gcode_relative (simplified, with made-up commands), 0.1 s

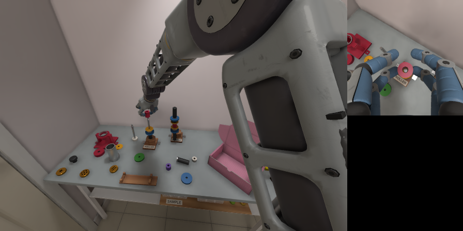R 895 408 1026, 51 35 -78, 57 -82 0, 20, tips 19 -18 147, 18 18 146, -18 20 147, -18 -20 147. Base. Camera 317 198 1360, 85 8 -52, 9 -100 0

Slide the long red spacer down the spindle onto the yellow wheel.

G91 G1 X0.0 Y-0.1 Z-3.9 A0.0 B-0.4 C0.0 S20.3
